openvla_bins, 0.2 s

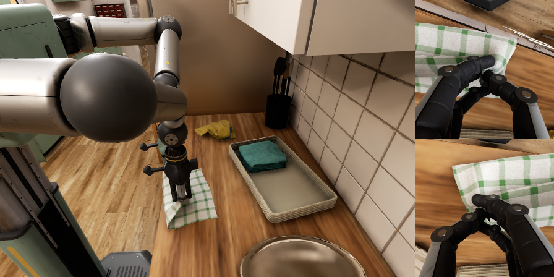R -82 179 700, 3 84 54, -22 -53 82, 0, tips 0 -6 144, 23 -7 143, 0 9 149, -23 -5 144. L -129 107 820, 3 84 55, -28 -52 81, 0, tips 0 5 143, 23 4 143, 0 -12 148, -23 6 143. Base. Camera 1524, -4 -83 -55

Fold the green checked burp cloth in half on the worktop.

136 127 129 128 128 128 0 128 128 128 128 128 128 128 128 128 128 128 128 136 127 129 128 128 128 0 128 128 128 128 128 128 128 128 128 128 128 128 128 128 128
